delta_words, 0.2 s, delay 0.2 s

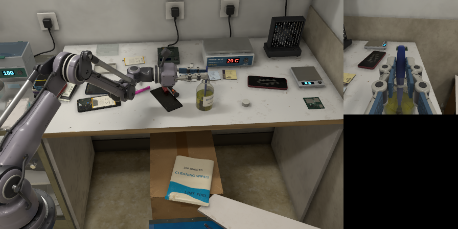R 95 706 999, 100 3 5, 5 -1 -100, 14. Camera 1618, -1 67 74, 100 2 0

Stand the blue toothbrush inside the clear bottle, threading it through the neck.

R right 0 open 40
